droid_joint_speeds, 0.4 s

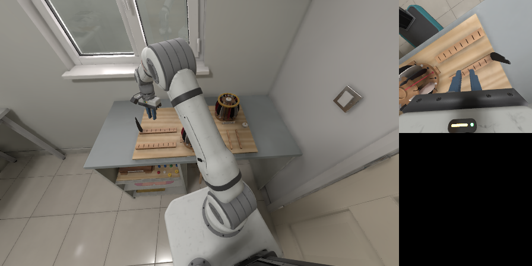R joints -14 38 87 9 60 52, 616 174 192, -12 11 -99, 67 74 0, 19. Torso joints 516. Base. Head -20 52. Camera -6 124 760, 58 -22 -78, -35 -94 0

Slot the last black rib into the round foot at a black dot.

[-0.23, 0.56, -1.04, -0.07, 0.59, -0.49, 0.83, 0.000, 0.000, 0.000, 0.000, 0.00, 0.00]
